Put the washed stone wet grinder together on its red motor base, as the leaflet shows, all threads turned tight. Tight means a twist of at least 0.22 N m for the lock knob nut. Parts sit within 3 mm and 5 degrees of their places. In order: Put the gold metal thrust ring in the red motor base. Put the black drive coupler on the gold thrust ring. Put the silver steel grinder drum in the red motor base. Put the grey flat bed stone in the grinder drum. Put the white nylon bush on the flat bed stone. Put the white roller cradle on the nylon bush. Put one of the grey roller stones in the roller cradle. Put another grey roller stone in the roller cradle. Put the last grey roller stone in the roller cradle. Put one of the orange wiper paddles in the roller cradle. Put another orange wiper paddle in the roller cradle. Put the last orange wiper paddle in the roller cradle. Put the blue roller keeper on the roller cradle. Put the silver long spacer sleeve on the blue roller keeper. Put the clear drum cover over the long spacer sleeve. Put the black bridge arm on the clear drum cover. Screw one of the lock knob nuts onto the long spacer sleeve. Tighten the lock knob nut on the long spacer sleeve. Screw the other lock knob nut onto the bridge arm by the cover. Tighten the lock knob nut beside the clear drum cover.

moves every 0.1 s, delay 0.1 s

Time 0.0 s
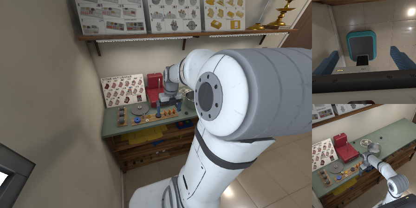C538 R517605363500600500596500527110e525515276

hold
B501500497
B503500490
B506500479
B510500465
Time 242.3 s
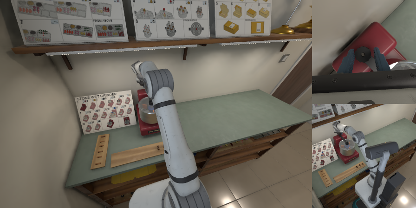C538 R480612447516589543594499466040e500544338

R498500501500457500480
R499499500500471500500
hold
R500500500500509500500
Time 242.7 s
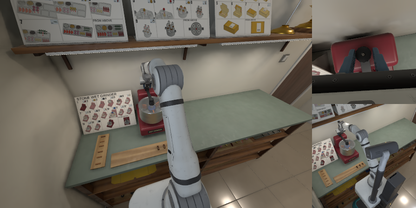C538 R479612447492589545598500518032e507539334

R502500500500525500500
R502500500500524500500
hold
hold
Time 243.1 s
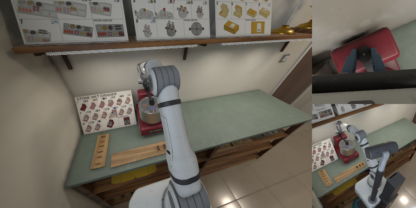C538 R479612447504589545600500491029e505540334

hold
R502500500500516500500
R503500500500528500500
R503500500500522500500
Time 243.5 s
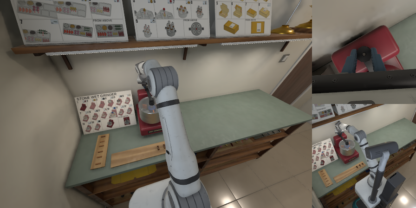C538 R479612447510589544597500477029e504541335

R502500500
hold
hold
R502500500500502500516
hold
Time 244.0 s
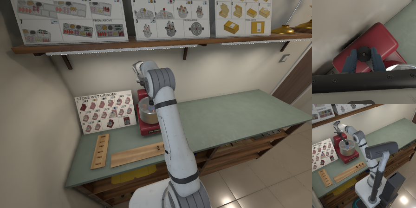C538 R480612447516589543594500465029e502543336

R502500500500501500500
hold
hold
hold
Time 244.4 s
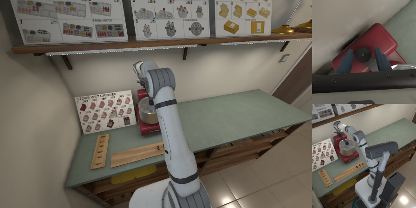C538 R480612447516589543593500464045e502543337

R500496500
R500490500
R501484494
R504480484
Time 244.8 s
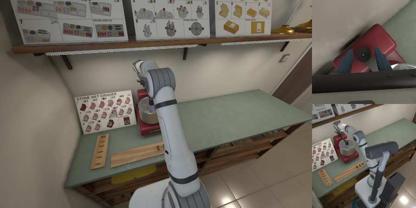C538 R480610447516589543593500464045e502543336

R508482471
R512489457
R514494448
R515495444
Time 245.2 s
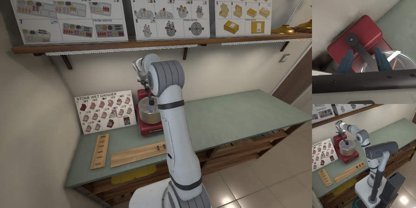C538 R484604432516589543593500464045e505533325

R516496443
R516496442
R516496442
R516496442
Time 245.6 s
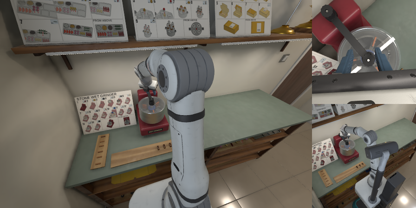C538 R491602408516589543593501464045e512521304

R516497443
R515496446
R513496452
R510497461
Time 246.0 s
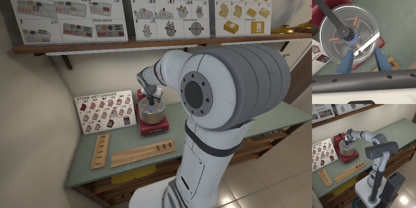C538 R498601384516589543593501464045e521515281

R507499473
R505499483
R503499491
hold
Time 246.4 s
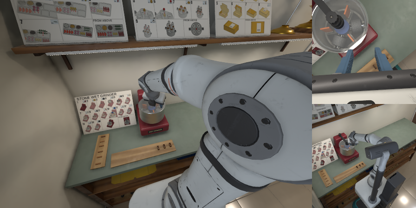C538 R501600373516589543593500464045e526515269

hold
hold
R500500500
hold
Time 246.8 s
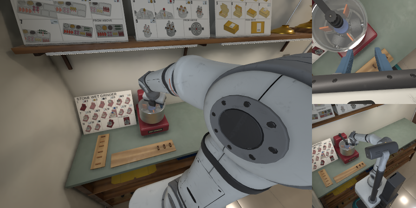C538 R501600373516589543593500464045e526515268

hold
hold
hold
hold
